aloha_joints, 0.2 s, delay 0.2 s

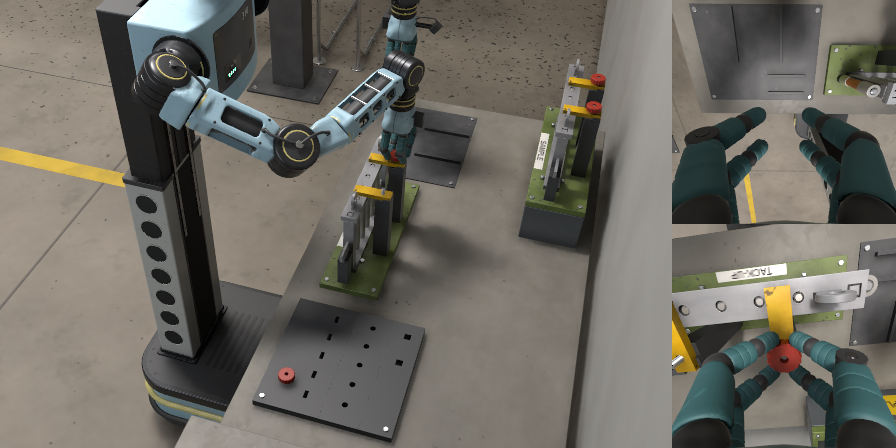R joints 59 -3 -62 74 -129 105 159, 466 60 194, 0 0 -100, 10 100 0, 8, tips 19 -12 130, 19 13 130, -19 12 129, -19 -12 130. L joints 77 78 -75 120 -91 93 -48, 400 322 264, 0 0 -100, 0 -100 0, 33, tips 19 24 131, 19 -25 131, -19 -24 131, -19 24 131. Torso joints 809. Base. Camera 779 -1359 1319, -23 70 -68, 95 31 0
[1.339, 1.367, -1.306, 2.098, -1.593, 1.630, -0.844, 0.29, 0.019, 0.024, 0.131, 0.019, -0.025, 0.131, -0.019, -0.024, 0.131, -0.019, 0.024, 0.131, 1.037, -0.046, -1.090, 1.290, -2.248, 1.834, 2.778, 0.07, 0.019, -0.012, 0.130, 0.019, 0.013, 0.130, -0.019, 0.012, 0.129, -0.019, -0.012, 0.130, 0.809, 0.000, 0.000, 0.000]

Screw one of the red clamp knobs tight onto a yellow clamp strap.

[1.339, 1.367, -1.306, 2.098, -1.594, 1.630, -0.844, 0.29, 0.019, 0.024, 0.131, 0.019, -0.025, 0.131, -0.019, -0.024, 0.130, -0.019, 0.023, 0.131, 1.044, -0.045, -1.097, 1.286, -2.239, 1.831, 2.729, 0.05, 0.018, -0.012, 0.130, 0.019, 0.013, 0.131, -0.019, 0.013, 0.130, -0.019, -0.012, 0.131, 0.809, 0.000, 0.000, 0.000]
